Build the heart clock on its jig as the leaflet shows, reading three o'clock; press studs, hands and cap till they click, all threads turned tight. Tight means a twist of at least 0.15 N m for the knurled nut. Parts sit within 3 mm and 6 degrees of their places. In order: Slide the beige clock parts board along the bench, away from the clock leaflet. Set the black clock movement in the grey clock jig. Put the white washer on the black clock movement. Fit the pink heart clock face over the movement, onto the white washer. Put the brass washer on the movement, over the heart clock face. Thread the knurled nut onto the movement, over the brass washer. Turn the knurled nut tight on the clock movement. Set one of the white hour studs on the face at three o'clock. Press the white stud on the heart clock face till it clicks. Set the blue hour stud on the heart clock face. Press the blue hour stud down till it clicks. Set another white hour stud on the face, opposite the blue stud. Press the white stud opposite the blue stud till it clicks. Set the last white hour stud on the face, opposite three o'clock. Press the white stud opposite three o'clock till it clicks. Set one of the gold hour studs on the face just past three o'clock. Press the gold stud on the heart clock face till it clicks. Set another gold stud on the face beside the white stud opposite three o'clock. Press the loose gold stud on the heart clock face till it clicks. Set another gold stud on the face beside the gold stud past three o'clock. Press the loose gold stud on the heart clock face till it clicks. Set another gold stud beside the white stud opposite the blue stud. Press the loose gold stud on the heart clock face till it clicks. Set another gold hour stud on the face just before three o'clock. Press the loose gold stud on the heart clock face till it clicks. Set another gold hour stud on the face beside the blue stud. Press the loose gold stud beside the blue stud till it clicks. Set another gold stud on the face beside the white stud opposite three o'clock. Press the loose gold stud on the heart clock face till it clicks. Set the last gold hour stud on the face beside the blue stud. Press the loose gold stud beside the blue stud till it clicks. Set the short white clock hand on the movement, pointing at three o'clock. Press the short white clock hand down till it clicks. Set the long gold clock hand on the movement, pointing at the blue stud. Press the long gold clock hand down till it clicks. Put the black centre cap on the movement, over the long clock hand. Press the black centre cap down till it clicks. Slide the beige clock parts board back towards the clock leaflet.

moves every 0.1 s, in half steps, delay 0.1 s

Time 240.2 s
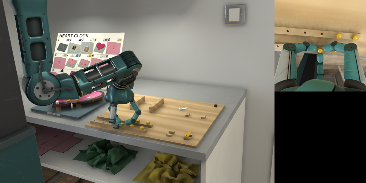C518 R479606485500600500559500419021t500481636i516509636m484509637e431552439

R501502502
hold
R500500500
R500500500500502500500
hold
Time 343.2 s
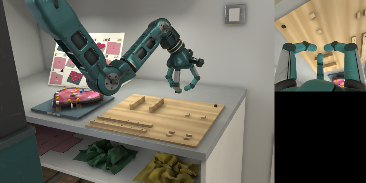C518 R533586507500600500401500485023t500480637i517510637m483510636e470559468

R500536500e501540502
R500526500e505536504
hold
hold
hold
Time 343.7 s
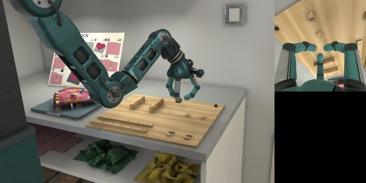C518 R533594507500600500401500485023t500480637i517510637m483510636e470569469

hold
hold
R513502506
R530502514500498500500
R555504524
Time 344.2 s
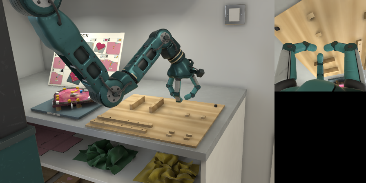C518 R534594508500600500401500485023t500480637i517510637m483510636e471568469

R577506532500498500500
R585512534500498500500
R587518533
R583520531501498497500
R576522528
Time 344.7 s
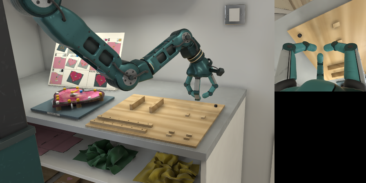C518 R554597516499600499401499483023t500480637i517510637m483510636e485556476

R558518521502498499500
R539512513
R524508509
R512504504
R506502501
